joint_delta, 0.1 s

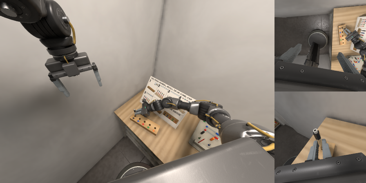R joints 43 38 -73 84 -29 6 43, 533 -113 97, 24 78 -58, 95 -31 -3, 13. L joints 138 18 -110 109 -68 46 -163, 431 119 543, -8 -2 -100, 25 -97 0, 110. Torso joints 895. Base. Camera 128 -20 791, 67 -17 -72, -24 -97 0

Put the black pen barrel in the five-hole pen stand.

R498496499492501504496494 L500500500499500500499500 B500500500
